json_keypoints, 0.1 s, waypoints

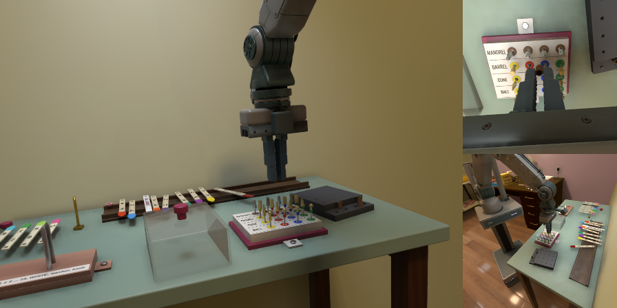R 573 195 95, 0 0 -100, 45 -89 0, 8. Camera -25 176 232, 97 16 -16, 15 -99 -8
{"arm": {"points": [572.8, 195.7, 214.9, 566.7, 207.7, 94.9, 579.1, 183.0, 95.0]}}

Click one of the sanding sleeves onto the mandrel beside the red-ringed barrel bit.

{"arm": {"points": [570.0, 214.5, 206.8, 564.2, 226.5, 86.7, 575.9, 202.3, 86.8]}}
